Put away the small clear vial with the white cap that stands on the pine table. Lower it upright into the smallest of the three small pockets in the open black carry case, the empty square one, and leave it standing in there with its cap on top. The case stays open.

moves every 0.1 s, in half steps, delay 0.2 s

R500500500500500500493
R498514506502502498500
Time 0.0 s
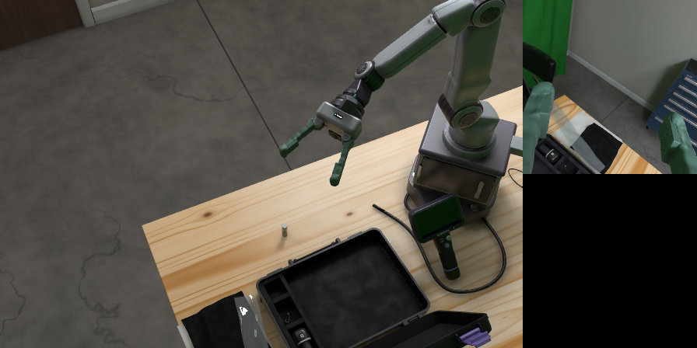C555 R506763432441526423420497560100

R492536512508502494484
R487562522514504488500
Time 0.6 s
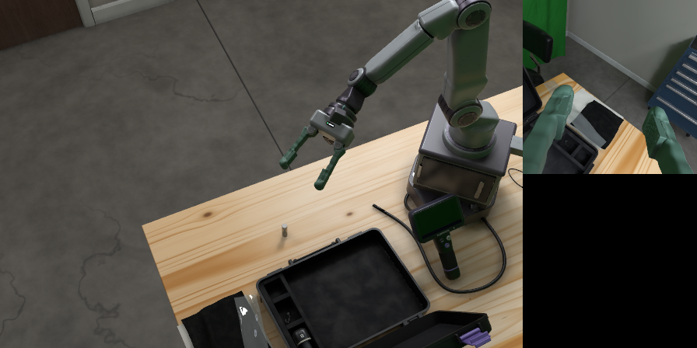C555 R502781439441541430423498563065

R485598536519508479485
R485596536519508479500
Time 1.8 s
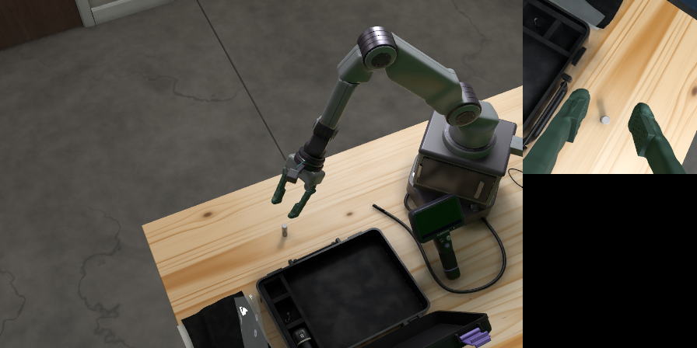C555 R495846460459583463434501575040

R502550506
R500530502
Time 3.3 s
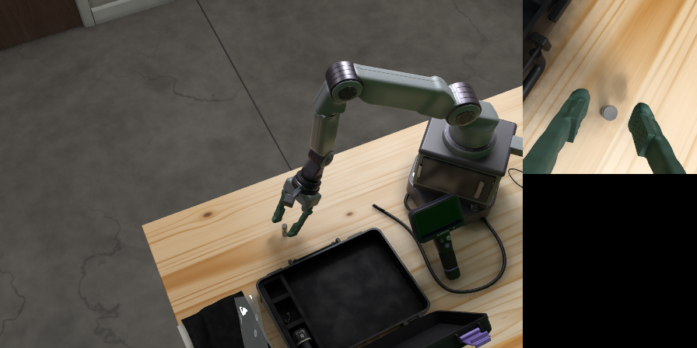C555 R495868462459585466435500576040

R500500500500500500471
hold
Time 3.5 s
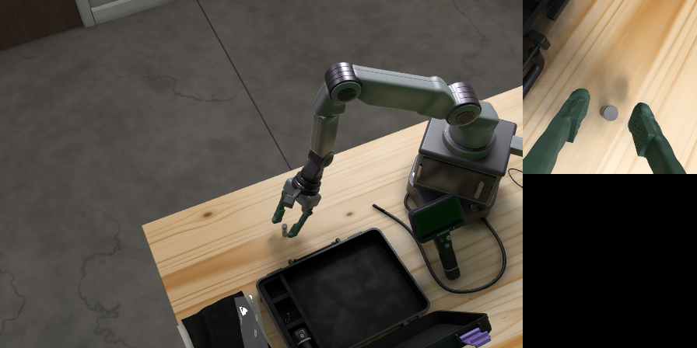C555 R495868462459585466435500576040

hold
hold
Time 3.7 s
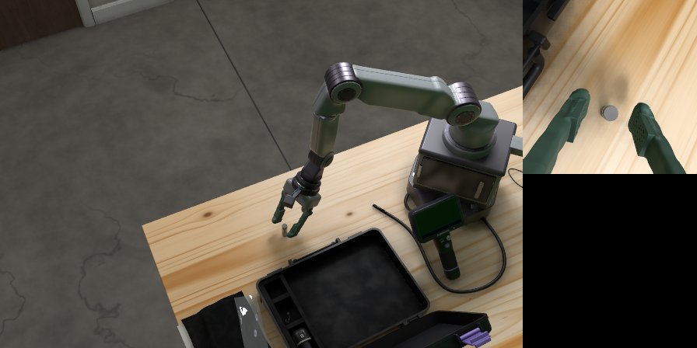C555 R495868462459585466435500576037

hold
hold
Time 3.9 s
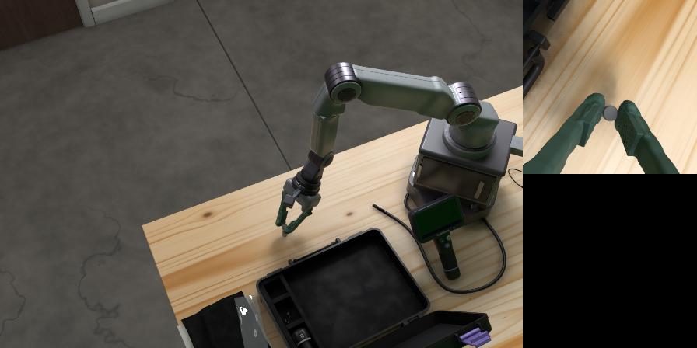C555 R495868462459585466435500576013

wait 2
R500474496500498500500
R498448488500496500500
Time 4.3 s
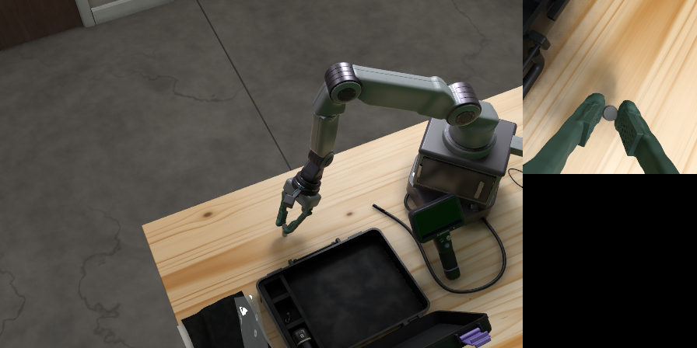C555 R495868462459585466435500576013

R493436464500490498500
R488436436500484498500
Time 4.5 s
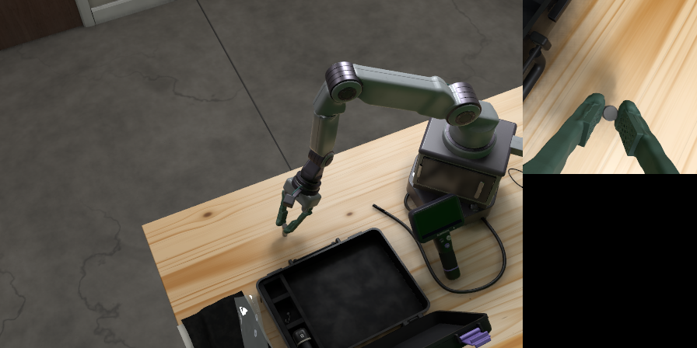C555 R495865462460585465435500576013

R484448418500480498500
R483464408500480498500
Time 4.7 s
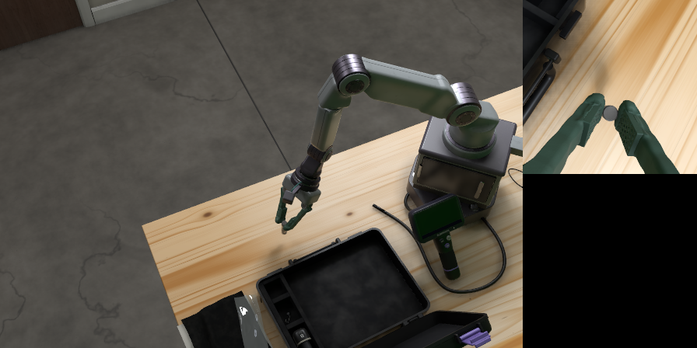C555 R494857457462585463431500573013

R485480402500480500500
R489490398500480500500
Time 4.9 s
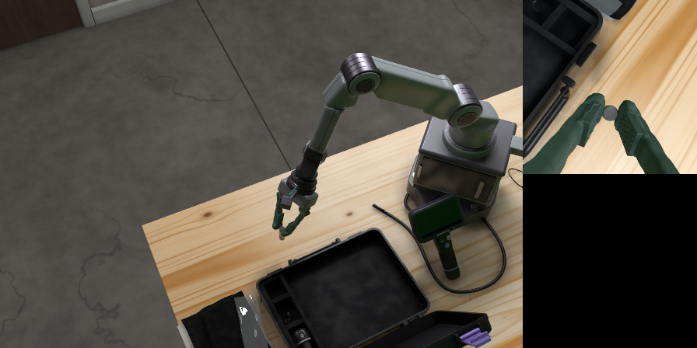C555 R493853450465585461427501569013

R491498404500482500500
R494506420498484502500
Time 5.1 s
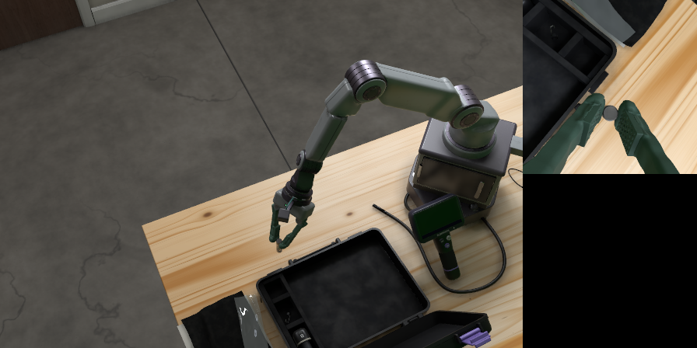C555 R491851436469586459421501561013

R497516446498488502500
R499524472498494502500
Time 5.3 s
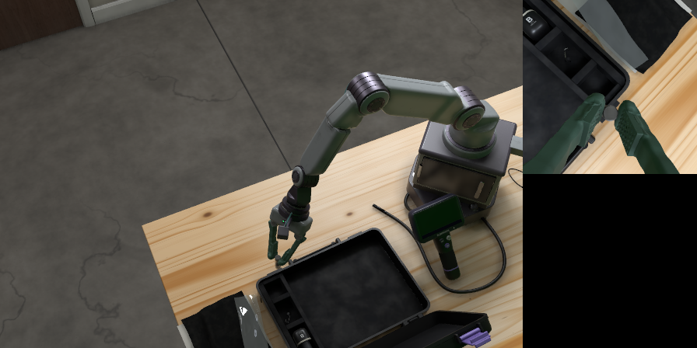C555 R490851426471586457417500556013

R500516490
R500506498
